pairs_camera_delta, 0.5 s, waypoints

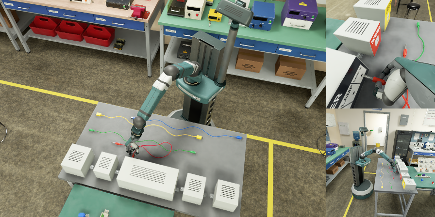R -181 297 1638, 28 94 18, -80 12 59, 2, tips 18 34 107, 18 56 109, 6 45 63. Base. Camera 2369, 0 -61 -79

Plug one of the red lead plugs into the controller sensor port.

position x=-3 y=+8 z=-7 rotation rx=+0.3 ry=-0.5 rz=-0.5 grip=-2 thumb thumb_x=+2 thumb_y=+17 thumb_z=-10 index index_x=+4 index_y=-17 index_z=-12 middle middle_x=+0 middle_y=+0 middle_z=+0 | base forward=+0 left=+0 turn_left=+0.0
